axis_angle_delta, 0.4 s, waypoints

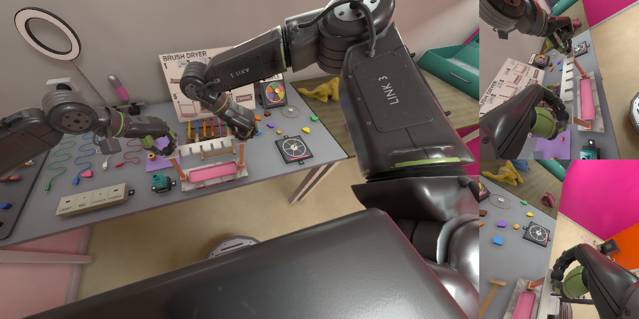R 443 -123 223, 1 0 -100, -26 -97 0, 17, tips 15 31 123, 23 62 124, 6 64 124, -10 43 56, -22 42 51. L 442 122 228, 0 0 -100, -46 89 0, 18, tips 15 -31 124, 24 -63 125, 6 -64 125, -10 -40 59, -21 -40 54. Base. Head -16 56. Camera 92 -17 625, 53 -15 -83, -27 -96 0

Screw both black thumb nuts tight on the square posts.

right position: -0.1 0.0 0.0; rotation: 0.01 0.00 -1.00 29.9; gripper: 0.2; thumb: 0.1 1.6 -0.5; index: -0.2 -0.7 -0.2; middle: 0.0 -0.9 -0.3; ring: 0.0 -0.1 0.0; little: 0.0 0.0 0.0
left position: 0.0 -0.1 -0.1; rotation: 0.00 0.00 -1.00 30.4; gripper: 0.3; thumb: 0.1 -1.3 -0.4; index: -0.1 0.7 -0.2; middle: 0.0 0.5 -0.2; ring: -0.1 -0.2 -0.3; little: 0.0 -0.2 -0.2
base: 0.0 0.0 0.0
